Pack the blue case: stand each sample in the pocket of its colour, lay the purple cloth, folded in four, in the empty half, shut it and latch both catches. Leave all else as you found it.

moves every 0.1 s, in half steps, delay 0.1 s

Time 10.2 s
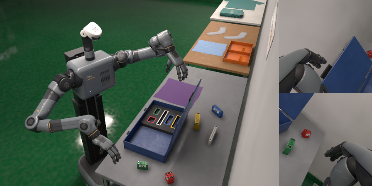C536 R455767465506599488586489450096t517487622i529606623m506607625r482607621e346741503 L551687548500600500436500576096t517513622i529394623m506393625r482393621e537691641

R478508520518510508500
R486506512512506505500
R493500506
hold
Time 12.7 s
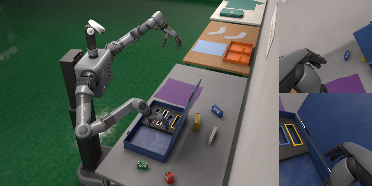C536 R526768523500600499600500507096t517487622i529606623m506607625r482607621e421740484 L556687647500600500402500520096t517513622i529394623m506393625r482393621e488691711

hold
hold
hold
hold
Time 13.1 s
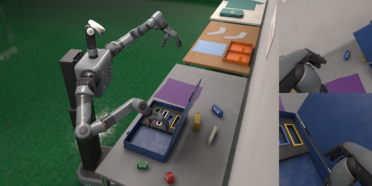C536 R526768522500600500600500507096t517487622i529606623m506607625r482607621e421740484 L557687646500600500402500520096t517513622i529394623m506393625r482393621e488692711

E496500
E479501
E449502
E415503
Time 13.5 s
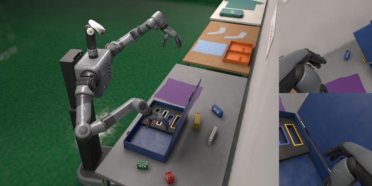C536 R526768522500600499600500507096t517487622i529606623m506607625r482607621e421740484 L557687647500600500402500520096t517513622i529394623m506393625r482393621e488691711

E385504
E366505
E360505
E368505
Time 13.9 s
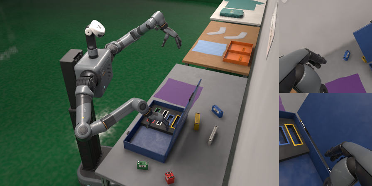C536 R526768522500600499600500507096t517487622i529606623m506607625r482607621e421740484 L557687646500600500402500520096t517513622i529394623m506393625r482393621e488691711

E390504
E423502
hold
hold
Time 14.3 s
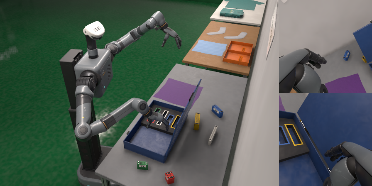C536 R526768522500600500600500507096t517487622i529606623m506607625r482607621e421740484 L557687646500600500402500520096t517513622i529394623m506393625r482393621e488691711

hold
hold
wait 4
Rr501494501
Rr503467498
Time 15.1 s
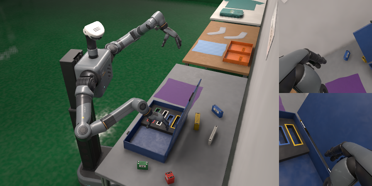C536 R526768522500600500600500507096t517487622i529606623m506607625r482607621e421740484 L557687646500600500402500520096t517513622i529394623m506393625r482393621e488691711

Rr505439475
Rr504445454
Rr502469451
Rr500491472
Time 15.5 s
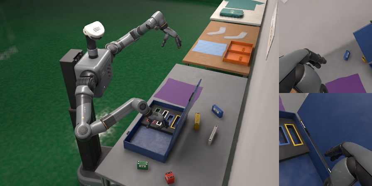C536 R526768522500600500600500507096t517487622i529606623m506607625r487543588e421740484 L557687646500600500402500520096t517513622i529394623m506393625r482393621e488691711

Rr500498491
Rr500500495
R499500496500504500500t500505501i500496501m500495500
R497502485500512500500t500510502i499490501m500489500
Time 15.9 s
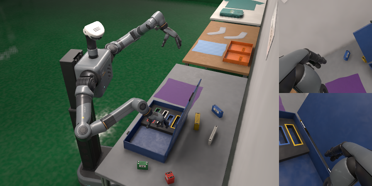C536 R526768522500600500600500507096t517487622i529606623m506607625r487540570e421740484 L557687646500600500402500520096t517513622i529394623m506393625r482393621e488691711

R495504475499522498500t500513502i499489501m500488500
R493506466499530498500t500512501i499488500m500488500
R491508462499536498500i499489500m500488500
R492508460499538498500i499489500m500488500
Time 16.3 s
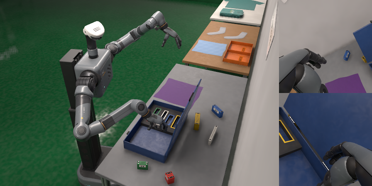C536 R525769516501600499599499488075t517500624i528591625m506592625r487540567e419741485 L557687646500600500402500520096t517513622i529394623m506393625r482393621e488691711

R492508460500538500500i499488500m500488500
R492508460500538500500t500502498i500495500m500495500
R492510460499538498500t500508499i500495500m500495500
R490510461499536498500t500510500
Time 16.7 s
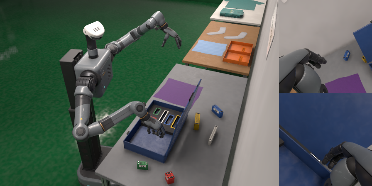C536 R523771507502600499592498460059t517505624i527580625m506581625r487540567e417743487 L557687646500600500402500520096t517513622i529394623m506393625r482393621e488691711

R490508461499536498500t500502500
R490508461499538498500t500513499i499492499m500492498r500500498
R488508462497538499500t500503500i500500499m500499500r500499500
R488510465497538499500i500501500r500500501
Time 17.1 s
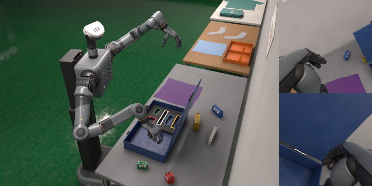C536 R521773499503600497577496436042t517515624i526574624m506575624r487540566e416746489 L557687646500600500402500520096t517513622i529394623m506393625r482393621e488691711

R488510465499538498500t500498500m500504501r500500501
R487510463499538498500e506506505
R485510464499536498500i500501500
R484510465497536499500
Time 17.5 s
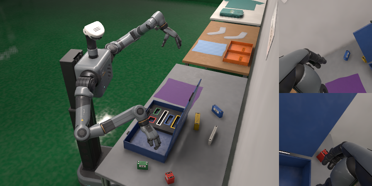C536 R518775491503600495556495417046t517515623i526578625m506578625r487540567e417749491 L557687647500600500402500520096t517513622i529394623m506393625r482393621e488691711

R480510468498538501500
R480510470500538500500
R479512473499534498500
R479512480497528499500
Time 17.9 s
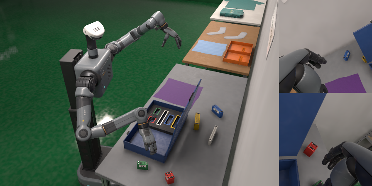C536 R514777484502600494530494405046t517515623i526578625m506578625r487540567e419751493 L557687646500600500402500520096t517513622i529394623m506393625r482393621e488691711

R478510481498526501500
R476512483498530501500
R472516480498534501500e501510509
R471520479498534501500e500508507
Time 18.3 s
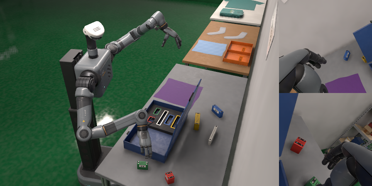C536 R510779480501600493512492401046t517515623i526578625m506578625r487540567e419754496 L556687646500600500402500520096t517513622i529394623m506393625r482393621e488691711

R473526482498530501500
R481536486500522500500
R490532492500512500500
R496518498
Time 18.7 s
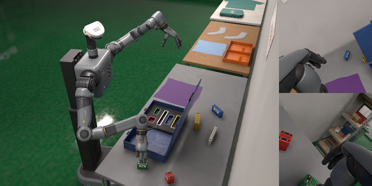C536 R504785476499600492490492401046t517515623i526578625m506578625r487540567e418756498 L557687646500600500402500520096t517513622i529394623m506393625r482393621e488691711

hold
hold
hold
R494518499t500505500i500495500m500496500
R490538500t500506500i500497500m500497500r500500499
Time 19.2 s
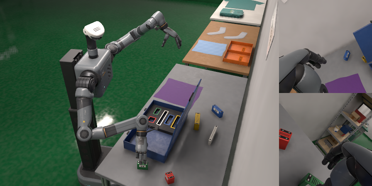C536 R504787476499600492488492401046t517515623i526578625m506578625r487540567e418757498 L557687646500600500402500520096t517513622i529394623m506393625r482393621e488691711

R490548500t500502500i500499500m500498500r500500499
R493546500499500498500t500503500i500498500m500498500
R496542501t500511498i499493499m500494498r500500498e489502502
R498534501t500502500i500499500m500498500r500500501
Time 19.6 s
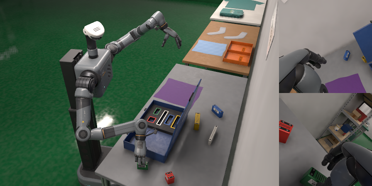C536 R502797476499600491488491401039t517519623i526575625m506575625r487540566e415758500 L557687646500600500402500520096t517513622i529394623m506393625r482393621e488691711

R500520500t500498500i500501500m500501500
hold
R500500500
Rt500502500i500498500m500498500
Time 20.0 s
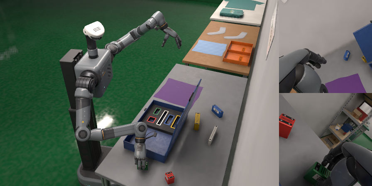C536 R501801476499600491488491401035t517521623i526574624m506573624r487540567e414759500 L557687646500600500402500520096t517513622i529394623m506393625r482393621e488692711

Rt500504500i500496500m500496500
Rm500496500
Rt500503500i500496500m500496500
Rt500503500i500496500m500496500
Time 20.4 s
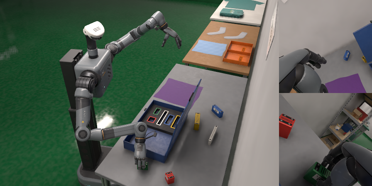C536 R501801476499600491488491401029t517524623i526570624m506570624r487540567e414759500 L557687646500600500402500520096t517513622i529394623m506393625r482393621e488692711

Ri500496500m500496500
Rt500503500i500496500m500496500
Rt500503500i500496500m500496500
Rt500501500i500496500m500496500
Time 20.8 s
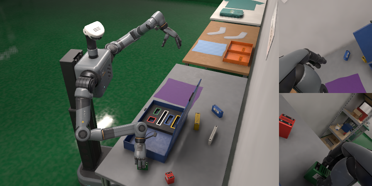C536 R501801476499600491488491401022t517526623i525566624m506565624r487540567e414759500 L557687646500600500402500520096t517513622i529394623m506393625r482393621e488692711

Rt500499500i500501500m500501500
Rt500509498i500497499m500497499r500500499
Rt502520495i499492498m500492497r500500497
R500496500t502526491i499488496m500488495
R500474500t502523492i499488496r500500497
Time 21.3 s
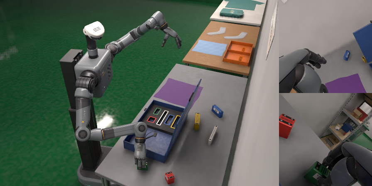C536 R501801476499600491488491401019t517529623i525564625m506564624r487540565e414759500 L557687646500600500402500520096t517513622i529394623m506393625r482393621e488692711

R500446500t502524492i499486496m500487495r500500497
R502418506r500500497
R502408513500498500500t503524492r500500497e517488486
R504432517r500500497e517490489
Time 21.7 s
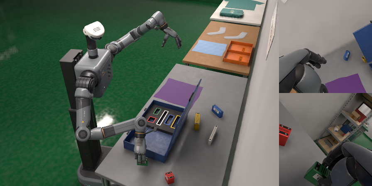C536 R502788477500600491488491401018t516529623i525563625m506564624r487540561e415758499 L557687646500600500402500520096t517513622i529394623m506393625r482393621e488692711

R505466518e514496495
R521478524501494497500r500501497e516464463
R526480528501490497500e519394407
R500488517501498502500e515352395
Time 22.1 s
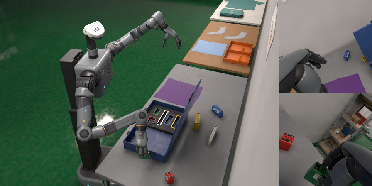C536 R505780481502600491492491401018t516529623i525563625m506563624r487541558e419754495 L557687647500600500402500520096t517513622i529394623m506393625r482393621e488692711

R481492508501506504500r500501499e508394437
R488488511502504503500e509462482
R505486533501496502500e518496498
R517484556501490502500e534482493
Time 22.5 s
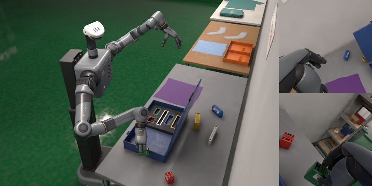C536 R504777484500600491491491401018t516529623i525563625m506563624r487542557e421733481 L556687646500600500402500520096t517513622i529394623m506393625r482393621e488691711

R523486579501484502500e549460486
R524490595500476500500e561454490
R522494603500472500500e565464496
R519494606503470501500e571472507
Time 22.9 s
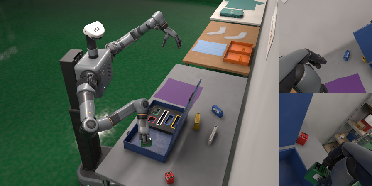C536 R509775502501600490506490401018t516529623i525563625m506563624r487542557e432727479 L557687646500600500402500520096t517513622i529394623m506393625r482393621e488691711

R520496607503468501500e569482513
R522498606502466499500e571490522
R523500608500466500500e571498526
R523498608501466502500e573502535
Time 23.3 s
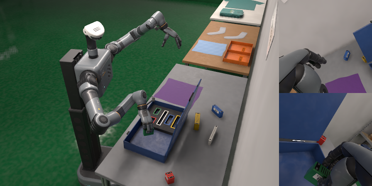C536 R513775526503600491529490405018t516529623i525563625m506563624r487542557e447723482 L557687646500600500402500520096t517513622i529394623m506393625r482393621e488691711

R522500606503466501500e566508540
R522500606502466499500e564510544
R522500606500466500500t504525491r500501500
R521498605500466500500
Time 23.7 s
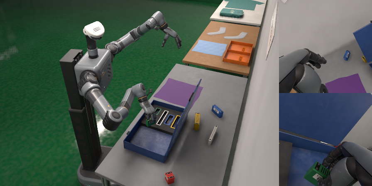C536 R518775549505600492553490415018t516529623i525563625m506563624r487542557e462725491 L557687646500600500402500520096t517513622i529394623m506393625r482393621e488691711

R522500606502464499500
R522500606502464499500e551502557
R522500606503466501500e551496560
R522498606502466499500e547496562
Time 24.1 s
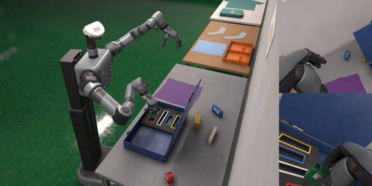C536 R523775569506600493571491430018t517529623i525563625m506563624r486543557e474727504 L557687646500600500402500520096t517513622i529394623m506393625r482393621e488691711

R521502605502466499500e541496564
R521506602502466499500e536496563
R519522584502474499500e526502555
R516542559502482499500e514510541
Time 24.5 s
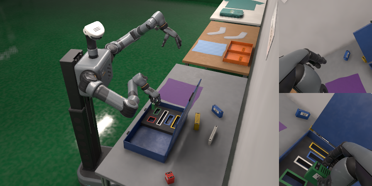C536 R528776595508600495587491452018t517529623i525563625m506563624r486543557e484726519 L557687647500600500402500520096t517513622i529394623m506393625r482393621e488691711

R512554535503490501500e503516529
R509554516e498518518
R505538504
R502516499
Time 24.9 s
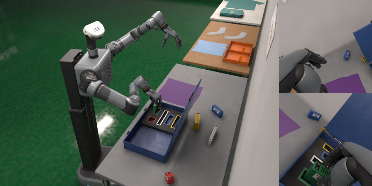C536 R530787602508600496590491457018t517529623i525563625m506563624r486543557e486729526 L557687647500600500402500520096t517513622i529394623m506393625r482393621e488691711

hold
hold
R505502497
R510506493501502497500
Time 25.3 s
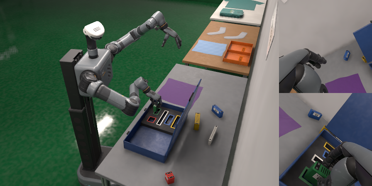C536 R531788602508600496590491457018t517529623i525563625m506563624r486543557e485730526 L557687647500600500402500520096t517513622i529394623m506393625r482393621e488691711

R507504493
R502502496
R500504500
R500510500
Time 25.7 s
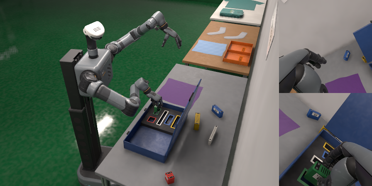C536 R532789601509600497589490456018t517529623i525563625m506563624r486543557e485730526 L557687646500600500402500520096t517513622i529394623m506393625r482393621e488692711

R500514500
R500516500
R500520500
R498524501
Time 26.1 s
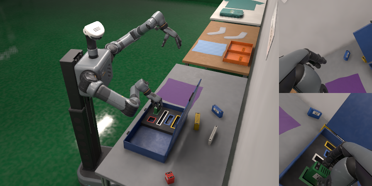C536 R532793601509600496589490456018t517529623i525563625m506563624r486543557e485731526 L557687647500600500402500520096t517513622i529394623m506393625r482393621e488692711

R498526501
R499526498
R499516498
hold
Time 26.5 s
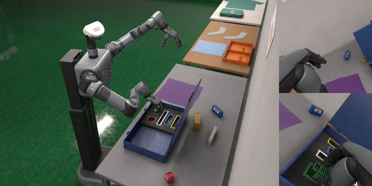C536 R532798601509600496590490457018t517529623i525563625m506563624r486543557e484734527 L557687647500600500402500520096t517513622i529394623m506393625r482393621e488691711

hold
Rt503519494i499490496m500491496
Rt501506499i500496499m500497499
Rt500499500i500501500m500501500
Rt500499500i500501500m500501500
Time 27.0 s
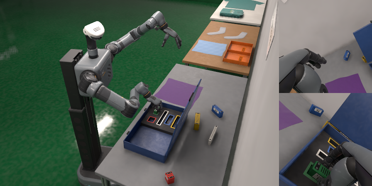C536 R532799601509600496590490457019t517528624i525564625m506564624r486543557e483734527 L557687647500600500402500520096t517513622i529394623m506393625r482393621e488692711

R500500500t500499500i500502500m500502500
Rt500499500i500502500m500502500
Rt500495500i501506500m500506500r500499501
Rt500493500i501508500m500508500r500499505
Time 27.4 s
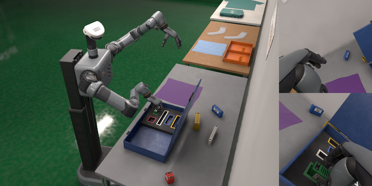C536 R532799601509600496590490457024t517526624i525567625m506566625r486543557e483734527 L557687646500600500402500520096t517513622i529394623m506393625r482393621e488691711

Rt500495500r500497507
Ri500503500r500498507
Rr500499505
Rr500500503
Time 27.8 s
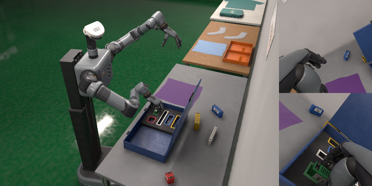C536 R532799601509600496590490457037t517520624i526574625m506574625r487540564e483734527 L557687647500600500402500520096t517513622i529394623m506393625r482393621e488692711

R500496500
R500480500r500500501e506488498
R500462500e508482494
R500442500e509478492
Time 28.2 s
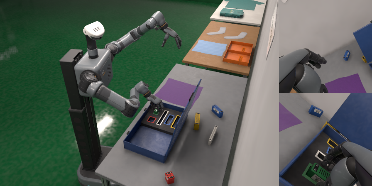C536 R532796601509599496589490456037t517520624i526574625m506574625r487540566e484733527 L557687647500600500402500520096t517513622i529394623m506393625r482393621e488692711

R498430494t500498500i500502500m500502500e507474485
R498430465500496500500t500492500i501508500m500508500e497468456
R495442433500494500500t500488500i501512500m500512500e484464426
R494466407500490500500e466466407
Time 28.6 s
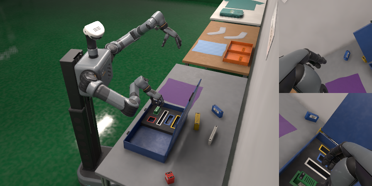C536 R532782596509600497590490458046t517516624i526578625m506579625r487540567e485727522 L557687647500600500402500520096t517513622i529394623m506393625r482393621e488691711

R495486397500488500500e449470401
R494494392498488501500e438468402
R493496394498488501500e432458408
R493496394500490500500
